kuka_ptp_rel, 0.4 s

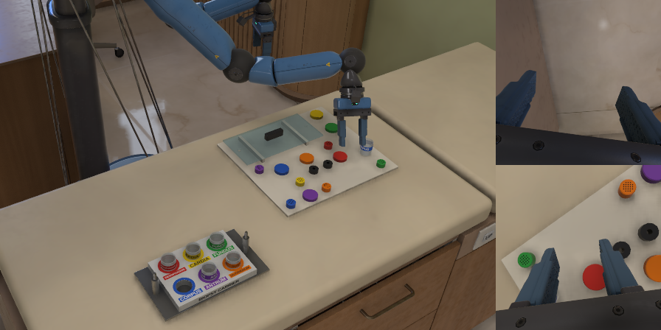R joints 27 40 67 -29 -96 -114, 573 -592 874, -9 -50 -86, -99 17 0, 48. L joints -18 22 93 0 -115 18, 529 67 816, 0 0 -100, 0 100 0, 94. Torso joints 598. Base. Camera -171 -1821 1925, 26 73 -63, 95 -30 4

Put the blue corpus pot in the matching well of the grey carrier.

R: PTP_REL {A1 -5.42, A2 8.10, A3 -16.47, A4 -0.15, A5 5.27, A6 7.35}
L: PTP_REL {A1 -0.05, A2 -0.02, A3 0.07, A4 -0.03, A5 -0.04, A6 0.04}
